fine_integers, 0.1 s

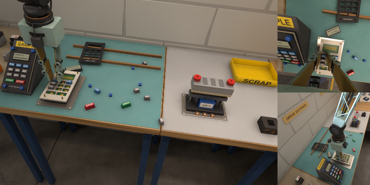R 615 -57 65, 0 0 -100, 1 -100 0, 27. Camera -35 -448 669, 71 5 -70, 13 -99 6
61545,-5743,6528,31400,85,13,2740

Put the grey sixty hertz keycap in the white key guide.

61596,-6633,8527,31395,-599,12,3347
